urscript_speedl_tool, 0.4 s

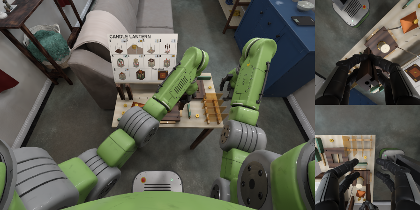R 344 570 395, 0 100 0, 2 0 -100, 40, tips 19 -28 147, 18 28 147, -18 28 147, -18 -28 147. L 135 607 393, 0 100 0, -71 0 70, 0, tips 18 7 145, 18 -6 145, -18 -8 145, -18 8 145. Base. Camera 1676, 0 87 50, 100 0 0

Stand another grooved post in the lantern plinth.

speedl(in_tool([0.000, 0.000, 0.000, 0.00, 0.00, 0.00]), a=5) # right
rq_move(174) # right
set_thumb([0.000, 0.000, 0.000]) # right
set_index([0.000, 0.000, 0.000]) # right
set_middle([0.000, 0.000, 0.000]) # right
set_ring([0.000, 0.000, 0.000]) # right
speedl(in_tool([0.002, -0.002, 0.162, 0.00, 0.00, 0.00]), a=5) # left
rq_move(255) # left
set_thumb([0.000, 0.000, 0.000]) # left
set_index([0.000, 0.000, 0.000]) # left
set_middle([0.000, 0.000, 0.000]) # left
set_ring([0.000, 0.000, 0.000]) # left
set_base([0.000, 0.000, 0.000])
